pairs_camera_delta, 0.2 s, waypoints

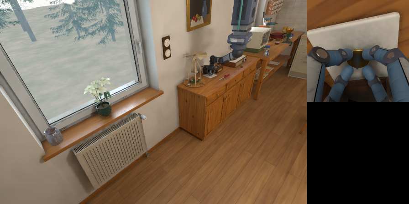R 835 -411 2444, 10 77 64, -89 -22 40, 28, tips 0 -22 146, 21 0 147, 0 22 146, -22 0 146. Base. Camera 1073, -12 -83 -55

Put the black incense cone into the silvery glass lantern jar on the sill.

position x=+0 y=+0 z=+0 grip=-8 thumb thumb_x=+0 thumb_y=+5 thumb_z=+0 index index_x=-4 index_y=+0 index_z=+0 middle middle_x=+0 middle_y=-4 middle_z=+0 ring ring_x=+5 ring_y=+0 ring_z=+0
